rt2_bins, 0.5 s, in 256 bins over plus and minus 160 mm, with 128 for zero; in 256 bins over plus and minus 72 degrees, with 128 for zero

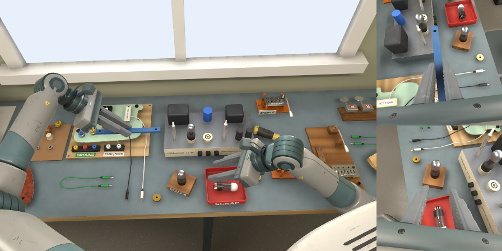R 497 99 135, 23 64 -74, 94 -34 0, 43. L 617 380 192, 2 -64 -76, -100 -3 0, 15. Base. Camera 39 162 957, 61 2 -79, 0 -100 -3

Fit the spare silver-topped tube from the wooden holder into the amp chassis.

0 125 179 121 127 128 95 171 128 128 128 128 128 128 255 128 128 128
